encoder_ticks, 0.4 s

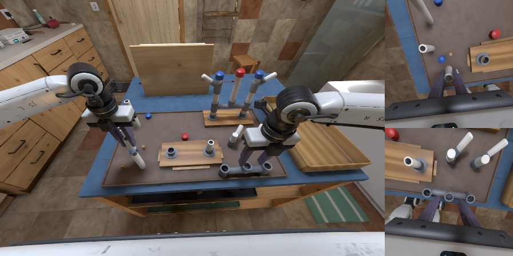R joints 96 58 -103 129 -93 82 -110, 344 -219 115, 0 0 -100, 3 -100 0, 59. L joints 78 52 -78 111 -96 95 -122, 429 233 131, 0 0 -100, 0 -100 0, 24. Torso joints 349. Base. Head -2 50. Camera 147 -2 544, 64 -2 -77, -3 -100 0
3140,2706,874,3520,995,2981,794,59,2939,2642,1158,3309,958,3130,656,24,349,0,0,2048,2027,2616

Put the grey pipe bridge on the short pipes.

3119,2707,865,3519,967,2963,797,59,2966,2448,1152,3223,951,3158,737,0,349,0,0,2048,2027,2616
